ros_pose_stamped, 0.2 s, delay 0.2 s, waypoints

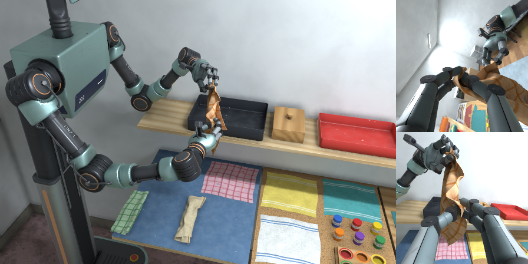R 585 -21 1321, 15 99 3, 97 -15 21, 0, tips 0 -7 146, 12 4 148, -12 2 147. L 552 73 1420, 56 -83 -2, -30 -18 -94, 0, tips 0 5 143, 12 -7 146, -12 -7 146. Base. Camera 754 -1015 1975, -18 80 -56, 97 23 2
right_pose: {position: {x: 0.5847, y: -0.0210, z: 1.3209}, orientation: {x: -0.476, y: -0.507, z: -0.590, w: 0.410}}
right_gripper: {position: 0.0000}
right_thumb: {thumb_x: 0.0000, thumb_y: -0.0070, thumb_z: 0.1462}
right_index: {index_x: 0.0115, index_y: 0.0041, index_z: 0.1477}
right_middle: {middle_x: -0.0115, middle_y: 0.0017, middle_z: 0.1465}
left_pose: {position: {x: 0.5519, y: 0.0730, z: 1.4199}, orientation: {x: -0.325, y: 0.636, z: -0.695, w: 0.085}}
left_gripper: {position: 0.0000}
left_thumb: {thumb_x: 0.0000, thumb_y: 0.0052, thumb_z: 0.1427}
left_index: {index_x: 0.0115, index_y: -0.0067, index_z: 0.1456}
left_middle: {middle_x: -0.0115, middle_y: -0.0074, middle_z: 0.1456}
base: {forward: 0.0000, left: 0.0000, turn_left: 0.000}

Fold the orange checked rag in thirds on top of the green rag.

right_pose: {position: {x: 0.5833, y: -0.0285, z: 1.3304}, orientation: {x: -0.472, y: -0.531, z: -0.585, w: 0.391}}
right_gripper: {position: 0.0004}
right_thumb: {thumb_x: 0.0000, thumb_y: 0.0112, thumb_z: 0.1362}
right_index: {index_x: 0.0115, index_y: -0.0119, index_z: 0.1397}
right_middle: {middle_x: -0.0115, middle_y: -0.0108, middle_z: 0.1400}
left_pose: {position: {x: 0.5531, y: 0.0782, z: 1.4148}, orientation: {x: -0.341, y: 0.628, z: -0.698, w: 0.046}}
left_thumb: {thumb_x: 0.0000, thumb_y: -0.0040, thumb_z: 0.1385}
left_index: {index_x: 0.0115, index_y: 0.0037, index_z: 0.1407}
left_middle: {middle_x: -0.0115, middle_y: 0.0014, middle_z: 0.1420}
base: {forward: -0.0007, left: -0.0005, turn_left: -0.001}
